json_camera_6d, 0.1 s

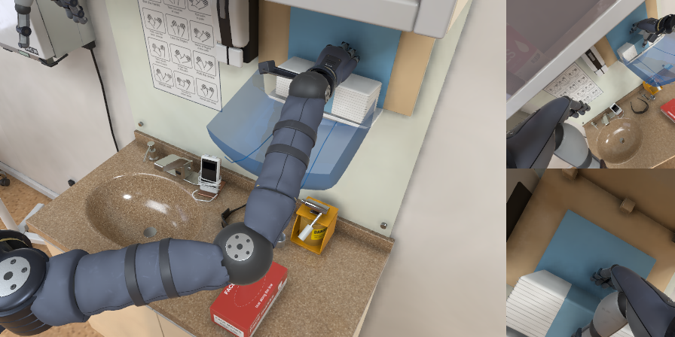R 170 -211 932, 19 13 97, 44 -89 4, 93, tips 15 -7 124, 21 101 125, 4 100 126, -13 101 122, -28 101 104. L -348 -245 716, 0 74 67, -53 57 -63, 96, tips 15 12 123, 21 -106 124, 4 -106 125, -13 -107 122, -28 -104 102. Camera 1042, 0 -74 -67
{"right": {"position": [0.170, -0.211, 0.932], "rotation": [-0.876, -0.426, 0.228, 0.445, -0.895, 0.037], "gripper": 0.093, "thumb": [0.015, -0.007, 0.124], "index": [0.021, 0.101, 0.125], "middle": [0.004, 0.100, 0.126], "ring": [-0.013, 0.101, 0.122], "little": [-0.028, 0.101, 0.104]}, "left": {"position": [-0.348, -0.245, 0.716], "rotation": [0.850, 0.352, -0.393, -0.528, 0.571, -0.629], "gripper": 0.096, "thumb": [0.015, 0.012, 0.123], "index": [0.021, -0.106, 0.124], "middle": [0.004, -0.106, 0.125], "ring": [-0.013, -0.107, 0.122], "little": [-0.028, -0.104, 0.102]}}

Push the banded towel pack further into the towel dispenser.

{"right": {"position": [0.168, -0.213, 0.931], "rotation": [-0.876, -0.425, 0.228, 0.444, -0.895, 0.036], "gripper": 0.092, "thumb": [0.015, -0.006, 0.124], "index": [0.021, 0.101, 0.126], "middle": [0.004, 0.100, 0.126], "ring": [-0.013, 0.100, 0.122], "little": [-0.028, 0.101, 0.104]}, "left": {"position": [-0.348, -0.245, 0.716], "rotation": [0.850, 0.352, -0.393, -0.527, 0.571, -0.629], "gripper": 0.096, "thumb": [0.015, 0.012, 0.123], "index": [0.021, -0.106, 0.124], "middle": [0.004, -0.106, 0.125], "ring": [-0.013, -0.107, 0.122], "little": [-0.028, -0.104, 0.102]}}
